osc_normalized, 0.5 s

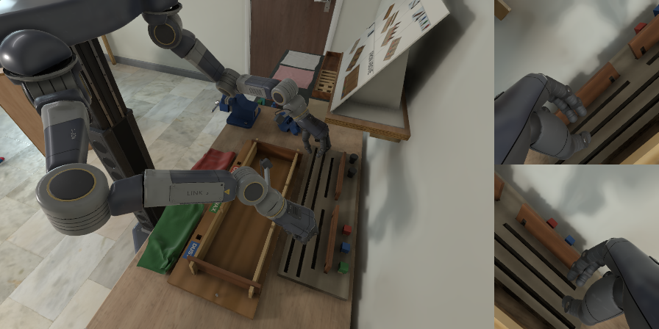R 665 -179 118, 10 2 -99, 97 20 10, 20, tips 15 29 124, 23 64 125, 6 64 125, -10 40 66, -21 39 60. L 656 148 118, 19 -3 -98, -96 20 -19, 19, tips 15 -30 125, 23 -64 125, 6 -64 125, -10 -40 66, -22 -39 59. Base. Camera 642 -518 720, -23 64 -74, 94 35 1

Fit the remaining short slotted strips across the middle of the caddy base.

[0.420, 0.290, -0.093, 0.006, -0.039, -0.238, 0.58, 0.000, 0.000, 0.000, 0.000, 0.000, 0.000, 0.000, 0.000, 0.000, 0.000, 0.000, 0.000, 0.000, 0.000, 0.000, 0.453, -0.022, -0.104, -0.021, -0.076, 0.257, 0.60, 0.000, 0.000, 0.000, 0.000, 0.000, 0.000, 0.000, 0.000, 0.000, 0.000, 0.000, 0.000, 0.000, 0.000, 0.000, 0.000, 0.000, 0.000]
